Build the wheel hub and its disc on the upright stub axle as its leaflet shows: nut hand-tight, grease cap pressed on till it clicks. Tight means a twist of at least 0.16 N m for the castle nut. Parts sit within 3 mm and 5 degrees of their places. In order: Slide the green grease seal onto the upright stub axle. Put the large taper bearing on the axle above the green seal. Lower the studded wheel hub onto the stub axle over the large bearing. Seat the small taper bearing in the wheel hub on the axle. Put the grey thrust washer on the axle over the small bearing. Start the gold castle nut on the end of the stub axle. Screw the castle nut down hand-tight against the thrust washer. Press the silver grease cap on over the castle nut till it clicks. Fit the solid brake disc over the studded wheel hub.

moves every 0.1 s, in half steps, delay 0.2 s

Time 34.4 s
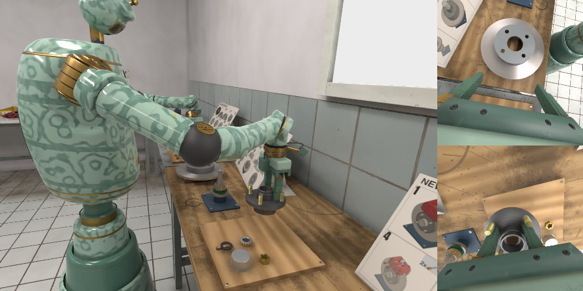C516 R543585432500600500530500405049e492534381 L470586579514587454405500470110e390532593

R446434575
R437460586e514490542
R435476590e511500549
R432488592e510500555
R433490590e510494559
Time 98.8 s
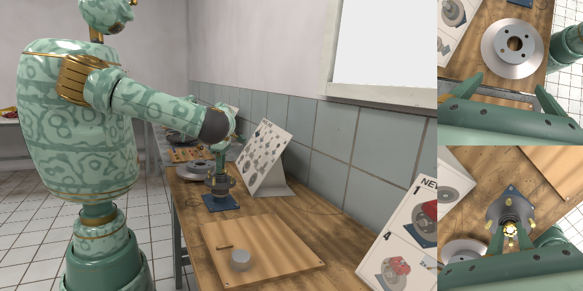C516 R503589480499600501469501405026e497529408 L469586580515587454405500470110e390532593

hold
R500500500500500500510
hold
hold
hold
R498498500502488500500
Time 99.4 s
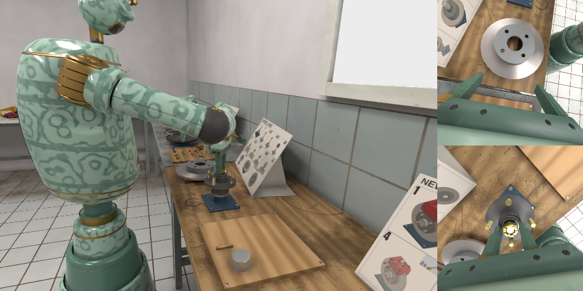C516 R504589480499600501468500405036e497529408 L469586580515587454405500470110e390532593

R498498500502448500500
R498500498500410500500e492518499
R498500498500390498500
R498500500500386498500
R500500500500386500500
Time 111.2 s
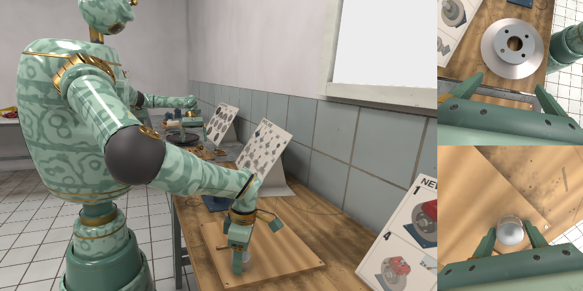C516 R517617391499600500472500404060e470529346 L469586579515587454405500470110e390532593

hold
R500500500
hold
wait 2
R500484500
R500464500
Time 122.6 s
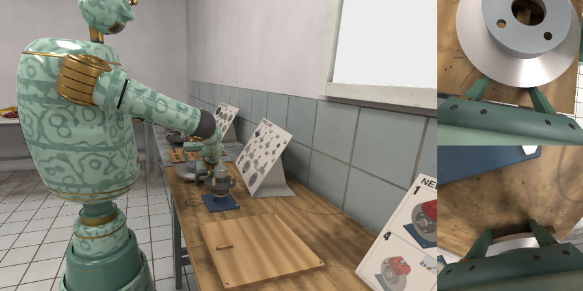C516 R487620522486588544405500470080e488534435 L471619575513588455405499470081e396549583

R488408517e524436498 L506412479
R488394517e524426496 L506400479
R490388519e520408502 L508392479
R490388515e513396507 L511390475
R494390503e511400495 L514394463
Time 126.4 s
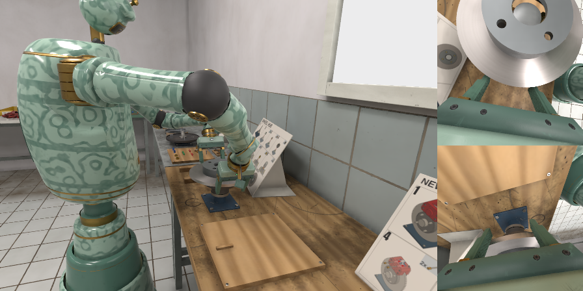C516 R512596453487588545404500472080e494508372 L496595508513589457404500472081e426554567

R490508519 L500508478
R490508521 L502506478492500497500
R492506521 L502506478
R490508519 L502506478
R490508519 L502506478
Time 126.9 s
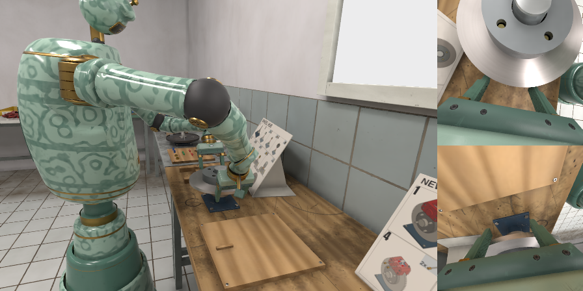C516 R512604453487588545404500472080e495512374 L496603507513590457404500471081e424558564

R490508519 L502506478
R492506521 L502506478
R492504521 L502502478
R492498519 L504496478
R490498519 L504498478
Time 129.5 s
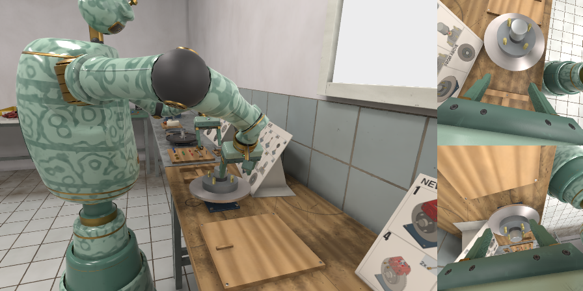C516 R515575441486587548404501471079e486500358 L492574519514588454404501471080e423543578

hold
hold
hold
hold
hold
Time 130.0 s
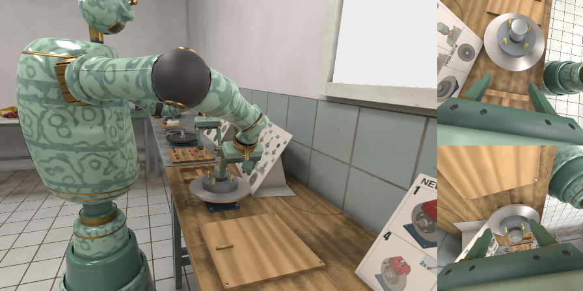C516 R515575441486587548404501471079e486500358 L492574519514588454404500471080e423543578

hold
hold
hold
hold
hold
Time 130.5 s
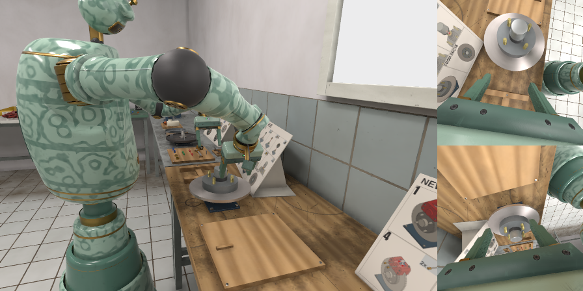C516 R515575441486587548404501471079e486500358 L492574519514588454404500471080e423543578

done
